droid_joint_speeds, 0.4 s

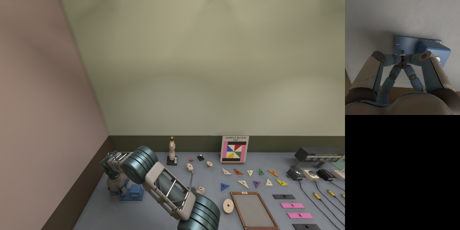R joints -41 -27 53 78 0 50 -171, 367 545 95, 0 0 -100, -52 -85 0, 17, tips 0 -17 157, 18 0 157, 0 19 157, -18 0 157. Torso joints 573. Base. Camera 30 176 868, 85 11 -51, 13 -99 0

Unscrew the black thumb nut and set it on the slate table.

[-0.11, 0.15, -0.02, 0.04, 0.00, -0.02, 1.11, 0.83, 0.000, -0.021, 0.002, 0.031, 0.000, 0.004, 0.000, 0.027, 0.003, -0.030, 0.000, 0.004, 0.000, 0.000, 0.000, 0.000]
